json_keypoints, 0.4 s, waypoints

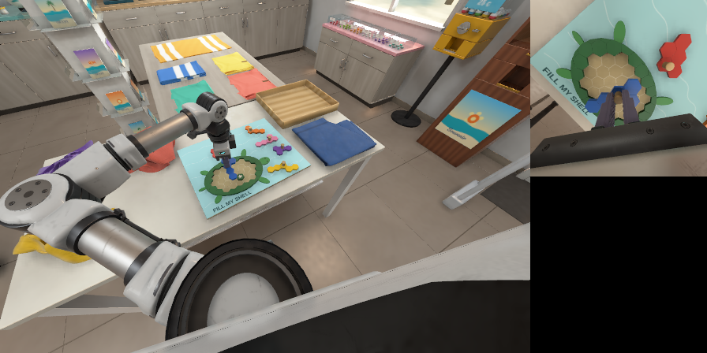R 693 6 85, 0 0 -100, 100 -5 0, 14. Camera 241 -19 581, 57 -16 -81, -26 -97 0
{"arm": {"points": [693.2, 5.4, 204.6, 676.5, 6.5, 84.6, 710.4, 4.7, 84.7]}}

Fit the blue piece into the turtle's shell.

{"arm": {"points": [695.3, -20.9, 208.8, 687.2, -15.0, 88.8, 703.9, -26.8, 88.8]}}
